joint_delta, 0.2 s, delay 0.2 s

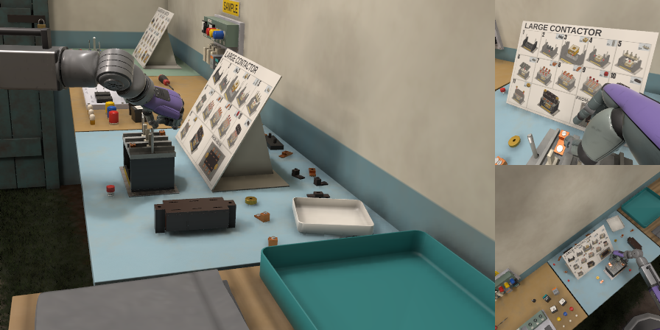R joints -6 91 120 46 -63 -19, 704 231 134, -19 54 -82, 90 43 7, 6, tips 15 30 122, 15 66 123, 6 36 87, -9 31 78, -18 32 70. Torso joints 618. Base. Camera 987 -987 479, -6 94 -34, 99 8 5

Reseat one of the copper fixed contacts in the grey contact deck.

R494499502491495509501t500500500i500500500m500500500r500500498l500500501
